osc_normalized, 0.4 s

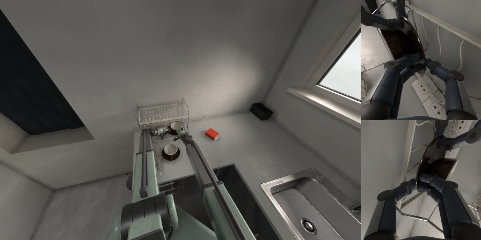R 665 430 77, 53 62 -58, 16 60 79, 2, tips 0 -16 144, 12 5 144, -12 2 146. L 635 531 75, 81 -24 -54, -42 39 -82, 2, tips 0 16 145, 12 -5 145, -12 -2 145. Camera 32 44 892, 65 38 -66, 51 -86 0

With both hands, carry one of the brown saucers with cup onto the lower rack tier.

[-0.015, -0.017, 0.021, 0.113, 0.128, -0.122, 0.84, 0.000, -0.023, 0.000, 0.000, 0.021, 0.004, 0.000, 0.023, -0.001, -0.022, 0.008, 0.019, -0.167, 0.060, 0.113, 0.83, 0.000, 0.026, 0.003, 0.000, -0.025, 0.003, 0.000, -0.022, 0.002]
